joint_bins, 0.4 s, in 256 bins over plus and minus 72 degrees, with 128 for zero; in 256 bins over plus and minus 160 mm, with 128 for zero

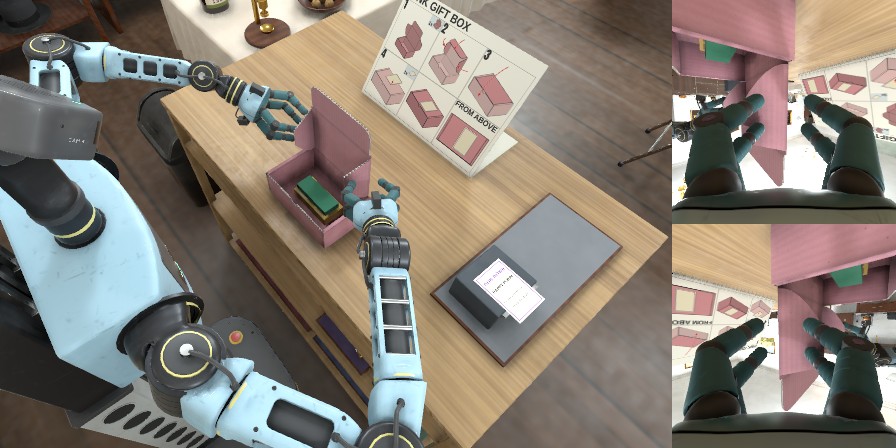R joints 74 66 -83 120 -91 22 80, 517 -80 995, 49 76 -42, -84 54 0, 40, tips 19 -28 131, 19 27 131, -19 32 131, -19 -28 131. L joints 93 82 -104 120 -56 20 47, 510 177 996, 54 -73 -42, 80 60 0, 40, tips 19 28 131, 19 -28 131, -19 -31 132, -19 28 131. Torso joints 657. Base. Camera 147 -464 1715, 32 43 -85, 79 -61 -1

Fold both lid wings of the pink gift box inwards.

121 104 145 91 170 171 70 90 128 128 128 128 128 128 128 127 128 128 128 128 120 104 140 93 154 171 91 92 128 128 128 128 128 128 128 129 128 128 128 128 128 128 128 128
